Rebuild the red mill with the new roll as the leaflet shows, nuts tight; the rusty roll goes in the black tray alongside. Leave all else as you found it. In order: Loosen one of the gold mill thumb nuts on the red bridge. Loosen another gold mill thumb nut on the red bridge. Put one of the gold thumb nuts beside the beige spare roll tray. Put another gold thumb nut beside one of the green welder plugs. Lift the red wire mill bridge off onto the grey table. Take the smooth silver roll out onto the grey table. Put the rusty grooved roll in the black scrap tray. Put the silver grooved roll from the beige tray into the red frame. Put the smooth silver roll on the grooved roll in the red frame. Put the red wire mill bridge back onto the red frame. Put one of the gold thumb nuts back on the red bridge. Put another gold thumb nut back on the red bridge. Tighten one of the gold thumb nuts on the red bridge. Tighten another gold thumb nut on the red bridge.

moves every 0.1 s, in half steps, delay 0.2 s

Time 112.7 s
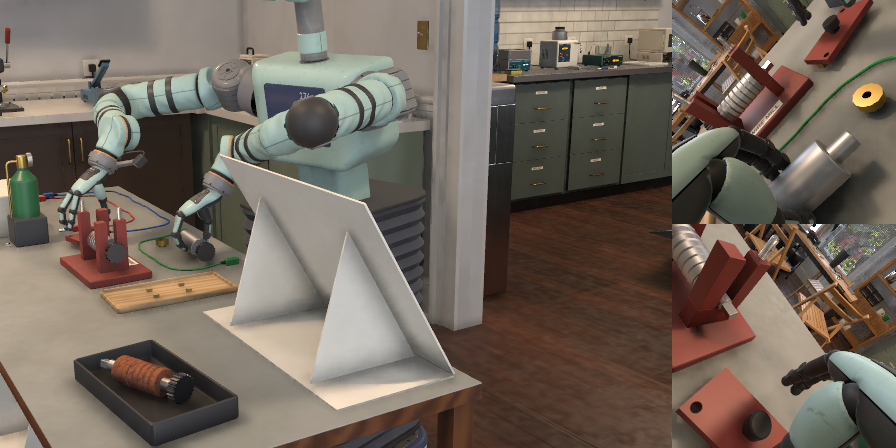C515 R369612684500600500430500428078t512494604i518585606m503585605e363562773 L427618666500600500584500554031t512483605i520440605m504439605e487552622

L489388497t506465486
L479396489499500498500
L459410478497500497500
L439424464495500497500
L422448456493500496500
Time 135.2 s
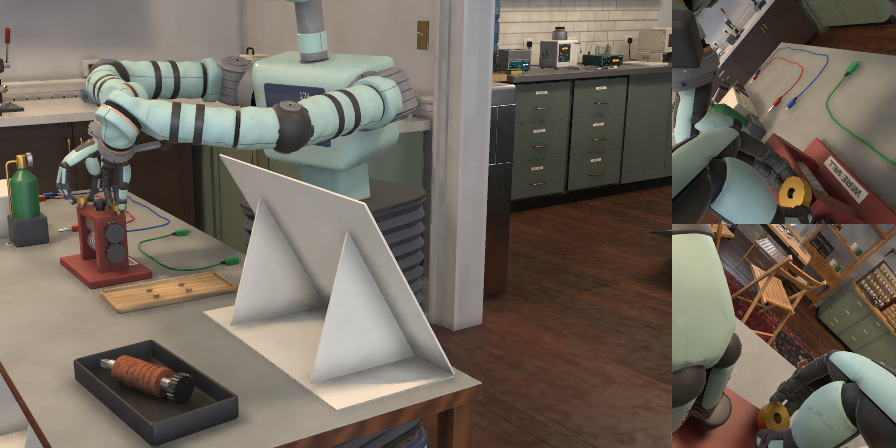C515 R376591650500600499407500464021t513521604i518555606m503554605e371543730 L398591634499600501552501414022t513479604i518444605m504446605e475555631

R496502501500494500500t500503499i500498499m500499499 L495502497499496498500t500494499i500504499m500502500
R496502501500482500500t500499500i500501500m499500500 L495502497499484498500t500501500i500499500m500499500
R498504501502448499500t500499500i500501500m500501500 L495502497499448498500t500502500i500498500m500498500
R498504499502414499500t499498500i500501500m500502500 L495502497500412500500t500502500i500498500m500498500
R498502501499398498500t499498500i500502500m500503500 L498502499500396500500t500503500i500498500m500497500
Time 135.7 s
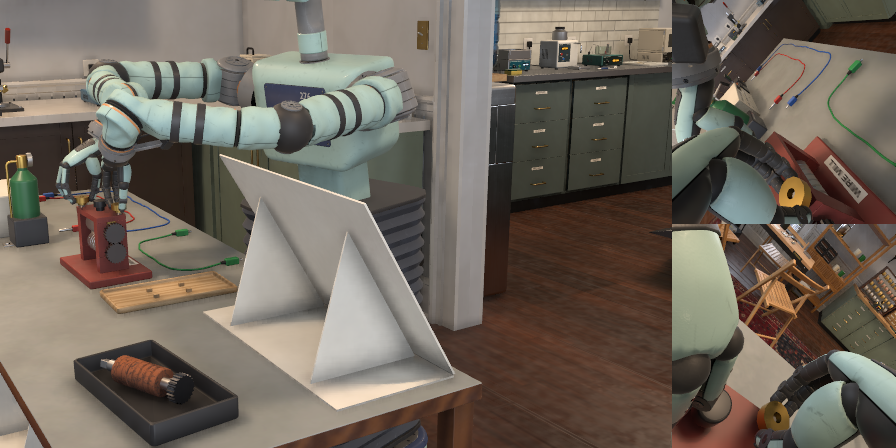C515 R376591650500600499409500458023t513521604i518556605m503555605e370544731 L398591634500600500556500417022t512479604i518444606m503445605e476556630

R496500501499392498500t499496500i500503500m500504500 L498502501501394502500i500498500
R494502502498392499500t500498500 L496502501501394502500t500501500
R494502500498394499500i500503500m500503500 L496502501502396501500i500498500m500498500
R494502500499394498500i500501500 L496502501502394501500t501500500m500498500
R496500499499394498500 L496500499500394500500m500498500e475450515
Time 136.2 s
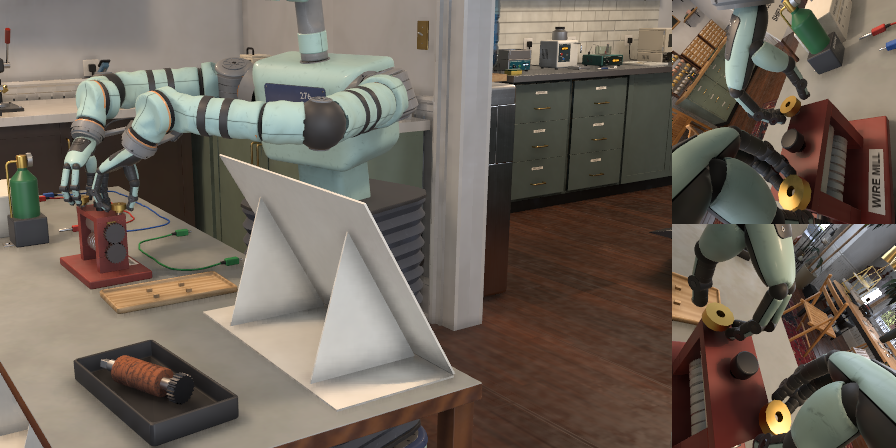C515 R377592650500600501478501402030t512517604i518560606m503560606e364552745 L398592634501600499600499495029t512482604i518440606m503442605e490551620

R496500499499394498500 L496500499500394500500
R496502499499394498500m501500500 L496500499500394500500m500499500
R497502497499394498500 L496500499498394499500
R497502497500400500500 L496500501497400497500
R498500499500438500500 L496500501498438499500
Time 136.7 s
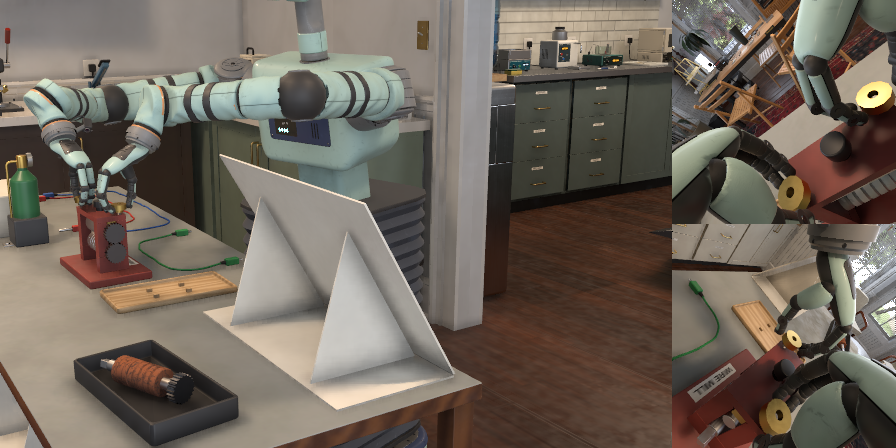C515 R376592650500600501570500429032t513517604i518561606m503561606e369558735 L398592634499600501558499581031t513482604i518439606m503439605e480540627

L496500501499478498500
L497500503
R498500499501500502500
hold
R496502499t500503500i500497500m500496500 Lt500498500i500505499m500503500
